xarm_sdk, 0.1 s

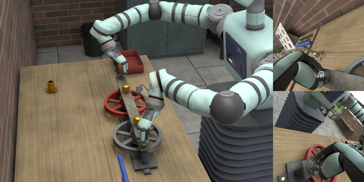R 517 -222 112, 0 2 -100, -57 82 2, 11, tips 13 27 104, 19 53 105, 3 50 103. L 516 223 111, 0 -1 -100, -60 -80 1, 14, tips 13 -24 104, 18 -51 105, 4 -51 105. Base. Camera 761 1247 970, -18 -83 -53, -98 21 0
right.set_servo_cartesian([516.8, -221.6, 112.3, 179.0, 0.4, -145.2])
right.set_gripper_position(118)
right.move_thumb(13.0, 27.4, 104.2)
right.move_index(18.8, 52.6, 105.0)
right.move_middle(3.1, 49.9, 103.3)
left.set_servo_cartesian([515.6, 222.7, 111.4, 179.6, 0.0, -36.6])
left.set_gripper_position(151)
left.move_thumb(12.5, -24.4, 104.2)
left.move_index(17.5, -51.4, 104.6)
left.move_middle(3.6, -51.2, 105.0)
base.move(0.0, 0.0, 0.0)

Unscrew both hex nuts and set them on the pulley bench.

right.set_servo_cartesian([515.5, -221.1, 112.6, 179.7, -0.1, -141.8])
right.set_gripper_position(0)
right.move_thumb(16.0, 47.4, 96.2)
right.move_index(16.8, 38.6, 100.1)
right.move_middle(4.1, 47.9, 102.3)
left.set_servo_cartesian([514.4, 223.6, 112.8, 180.1, -0.2, -33.5])
left.set_gripper_position(0)
left.move_thumb(14.5, -53.4, 92.2)
left.move_index(16.5, -35.4, 98.6)
left.move_middle(3.6, -42.2, 101.0)
base.move(0.0, -0.2, 0.0)
